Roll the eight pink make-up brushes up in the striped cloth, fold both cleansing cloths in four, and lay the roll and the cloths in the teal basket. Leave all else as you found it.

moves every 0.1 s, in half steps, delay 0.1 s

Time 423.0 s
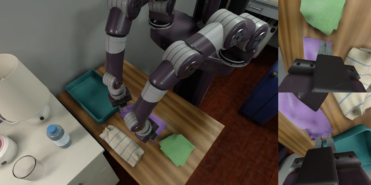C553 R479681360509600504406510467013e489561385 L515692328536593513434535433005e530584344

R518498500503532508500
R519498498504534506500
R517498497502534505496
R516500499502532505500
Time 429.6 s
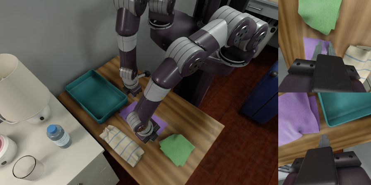C553 R490684382506598516435491576000e494559386 L515687326526596511424527441022e533575342

R507498490496498500500 L503468499505530516496
R507500490496498500500 L506478505506532514500
R505500489496496500500 L512488513505532512496
R505498489 L513494518504532509500
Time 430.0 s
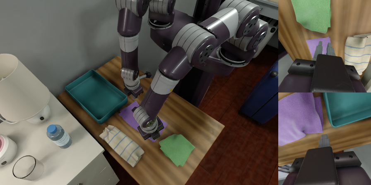C553 R492684380505599514434493575000e495559385 L515683326518598510411521459014e536568343

R505498489496498503500 L512496521505534507496
R505500489495498502500 L513498522505534507500
R507500490496498500500 L514498521504534509500
R506502492496496500500 L514498521504534509500
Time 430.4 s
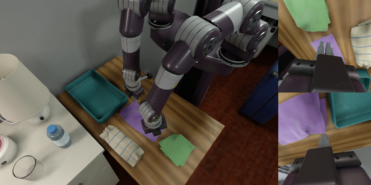C553 R492684377504599511433495574000e497559384 L518683330515598509403516484010e538564345

R504504491 L514498521505534507496
R504506493497498501500 L514498521505534507500
R503508495497496501500 L512498520505534507497
R504510497496496498500 L512498521505534507500
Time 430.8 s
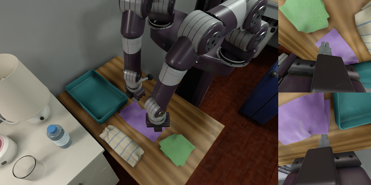C553 R493685375504599509431496572000e497561383 L521682334511599509401510510000e539562346

R503510499 L512502521504532506500
R503510499498498499500 L512506521502534505500
R502510501498496499500 L512508521502534505500
R502510501 L512508521501534507500
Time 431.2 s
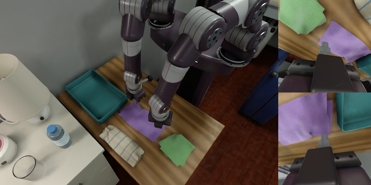C553 R494688375505600508429498570000e497563383 L523684339509599509408505538000e539561348

R502510501498498499500 L512508521499534506500
R502510501498498499500 L511508523500534504500
R500510500498496499500 L509512522500534504500
R500510500 L509524518500528504500
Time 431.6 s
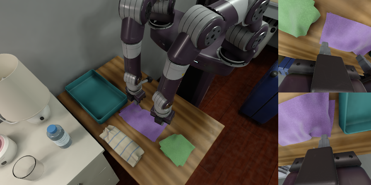C553 R494690375505600507428499569000e496565382 L525686343507600507419502558000e539562351

R502510501498498499500 L507536513501520503500
R503508499 L504536506
R502504501 L501526503
R502500501500498500500 L502512501
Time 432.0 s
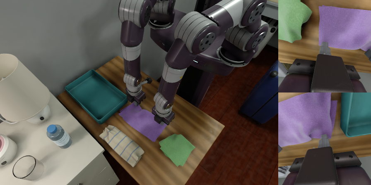C553 R494693374506600507427500568000e496567382 L526693345506600507426500568000e537568350

hold
hold
R501500503
hold
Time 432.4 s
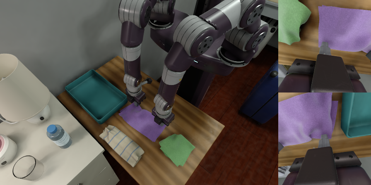C553 R494693374506600507426500568000e496567382 L526694345506600506426500568000e537569350

L501500503
R502500501
L502502501
R501502503 L502502501
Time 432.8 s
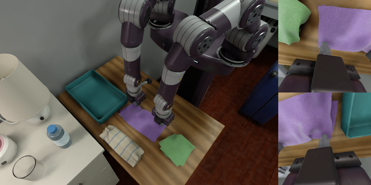C553 R494693374506600507426500568000e496568382 L526694345506600506426500567000e537569350

hold
R502502501 L501500503
L502502501
R499500502 L502502501
